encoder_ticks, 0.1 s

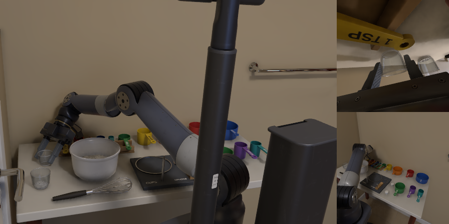R joints -17 74 30 44 91 70, 610 326 866, -37 61 -70, -85 -52 0, 50. Torso joints 445. Base. Camera -577 593 1491, 79 -51 -35, -52 -85 7
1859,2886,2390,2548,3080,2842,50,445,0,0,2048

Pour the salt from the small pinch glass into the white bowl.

1858,2886,2391,2547,3079,2842,73,445,0,0,2048
